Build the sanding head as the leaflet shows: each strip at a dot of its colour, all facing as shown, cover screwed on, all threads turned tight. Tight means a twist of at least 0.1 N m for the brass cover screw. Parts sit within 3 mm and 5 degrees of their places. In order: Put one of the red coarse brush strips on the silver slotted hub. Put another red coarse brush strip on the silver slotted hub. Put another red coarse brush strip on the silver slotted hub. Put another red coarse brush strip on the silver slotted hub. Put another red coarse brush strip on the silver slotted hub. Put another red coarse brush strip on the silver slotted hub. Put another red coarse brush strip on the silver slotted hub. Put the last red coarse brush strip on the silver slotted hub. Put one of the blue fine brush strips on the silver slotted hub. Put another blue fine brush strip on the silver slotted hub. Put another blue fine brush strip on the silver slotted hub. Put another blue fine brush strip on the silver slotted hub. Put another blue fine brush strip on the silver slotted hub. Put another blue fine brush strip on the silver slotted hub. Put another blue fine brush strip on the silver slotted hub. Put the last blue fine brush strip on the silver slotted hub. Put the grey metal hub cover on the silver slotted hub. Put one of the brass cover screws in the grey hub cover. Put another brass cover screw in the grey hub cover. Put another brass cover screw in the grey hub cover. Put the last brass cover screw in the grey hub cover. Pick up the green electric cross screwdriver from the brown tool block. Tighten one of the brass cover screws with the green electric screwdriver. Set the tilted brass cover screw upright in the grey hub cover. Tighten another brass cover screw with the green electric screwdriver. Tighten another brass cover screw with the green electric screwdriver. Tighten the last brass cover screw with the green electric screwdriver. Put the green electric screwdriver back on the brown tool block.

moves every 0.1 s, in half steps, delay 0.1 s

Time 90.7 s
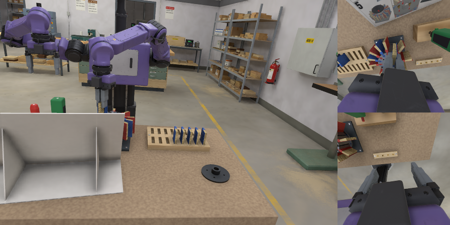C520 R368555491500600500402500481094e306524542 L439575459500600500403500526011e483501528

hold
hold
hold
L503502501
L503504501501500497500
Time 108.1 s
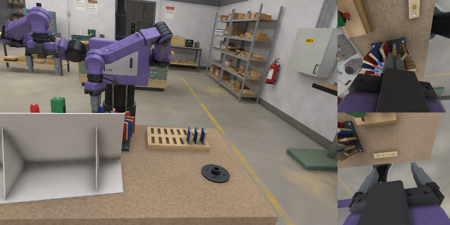C520 R368555491500600500402500481094e306524542 L426591483500600500526500597011e490503526

L500528500
hold
hold
hold
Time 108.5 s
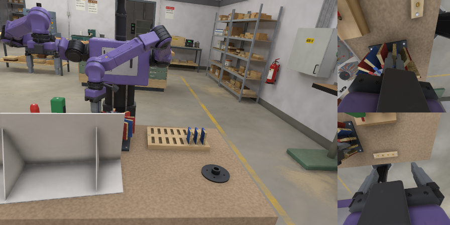C520 R368555491500600500402500481094e306524542 L426597483500600500526500597011e490506525

L500500500500500500510
L500500500500500500504
hold
hold
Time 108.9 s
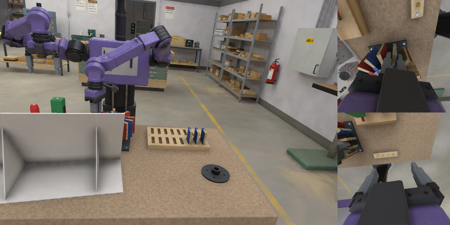C520 R368555491500600500402500481094e306524542 L426597483500600500526500597015e490506525

L501496502
L501476502
L500452500
L500430500
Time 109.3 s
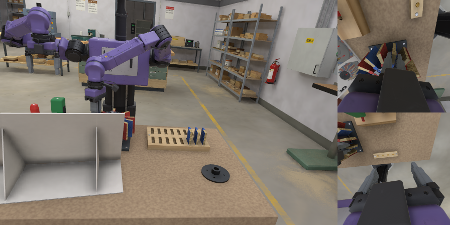C520 R368555491500600500402500481094e306524542 L426595483500600500526500597015e490506525

L504422500500498500500
L522438501500488500500
L548462498500476500500
L589484497500456500500e561470523
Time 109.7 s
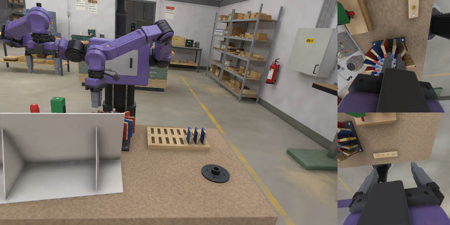C520 R368555491500600500402500481094e306524542 L427584483500600499523501597015e492500528

L628494497500438500512e582466531
L659500498502422499500e596462542
L676500497502412499500e596460551
L684500498502408499500e591464555
